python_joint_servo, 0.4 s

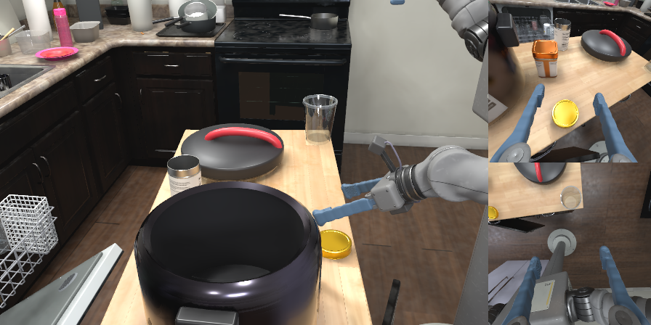R joints 148 49 -99 104 -103 148 -172, 340 -240 1340, 0 0 -100, -10 -100 0, 124. L joints 75 73 -83 119 -112 35 -2, 580 233 1015, 62 -55 -57, -66 -75 0, 105. Camera 803 997 1543, -4 -88 -48, -100 7 -3
right.servo_j([2.588, 0.847, -1.734, 1.821, -1.791, 2.585, -3.003])
right.gripper.move(0.124)
left.servo_j([1.304, 1.280, -1.441, 2.070, -1.963, 0.615, -0.033])
left.gripper.move(0.105)

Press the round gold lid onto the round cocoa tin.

right.servo_j([2.588, 0.846, -1.735, 1.821, -1.792, 2.585, -3.003])
left.servo_j([1.284, 1.279, -1.448, 2.064, -1.970, 0.594, -0.031])
